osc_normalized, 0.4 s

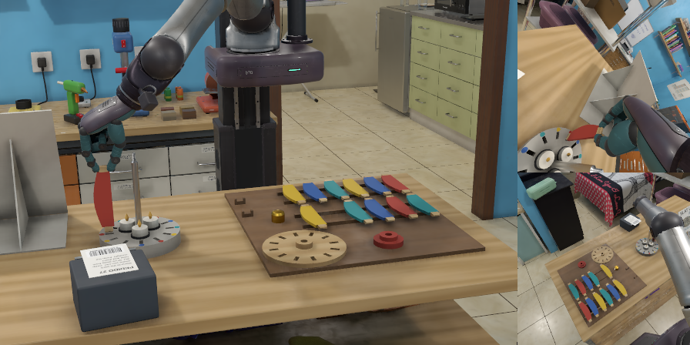R 620 -410 166, -23 -4 -97, -5 -100 5, 5, tips 16 32 124, 16 59 126, 6 45 64, -10 42 57, -22 42 52. Base. Camera 1966 -395 561, -93 20 -30, 21 98 -3

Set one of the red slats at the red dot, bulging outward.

[0.007, 0.013, -0.005, 0.011, 0.011, 0.055, 1.00, 0.000, 0.000, 0.000, 0.000, 0.000, 0.000, 0.000, 0.000, 0.000, 0.000, 0.000, 0.000, 0.000, 0.000, 0.000, 0.000, 0.000, 0.000]
